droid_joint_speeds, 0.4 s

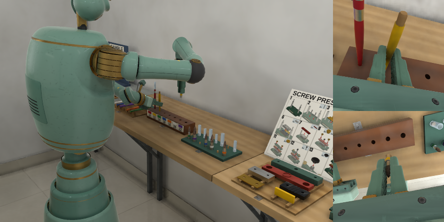R joints 87 25 -75 91 125 -126 -73, 509 -107 201, 0 0 -100, 2 -100 0, 8. L joints 57 25 -94 112 14 -108 -51, 505 63 91, 93 1 -37, 1 -100 0, 10. Torso joints 324. Base. Camera -523 -1304 647, 58 74 -33, 79 -62 1

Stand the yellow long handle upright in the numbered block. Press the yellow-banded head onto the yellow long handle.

[0.00, 0.00, 0.00, 0.00, 0.00, 0.00, 0.00, 1.00, 0.00, 0.00, 0.00, -0.01, -0.01, 0.00, 0.00, 0.81, 0.000, 0.000, 0.000, 0.000]
